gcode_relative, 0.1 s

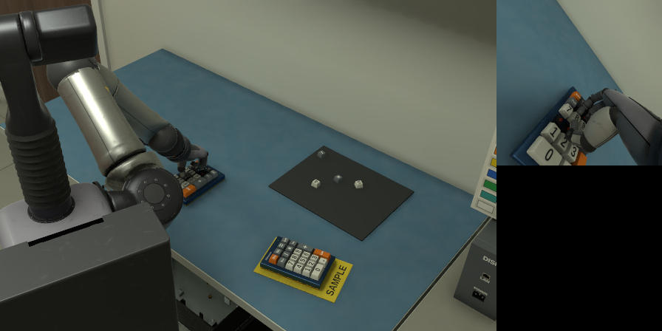R 405 -377 826, 0 0 -100, 35 -94 0, 5, tips 14 25 91, 15 50 92, 6 37 58, -8 34 52. Base. Camera -682 65 1787, 68 -38 -62, -48 -88 1

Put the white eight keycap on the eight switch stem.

G91 G1 X0.0 Y0.0 Z0.0 A0.0 B0.0 C0.0 S8.9
M100 (thumb) 0.0 -1.1 0.0
M100 (index) 0.0 1.0 0.0
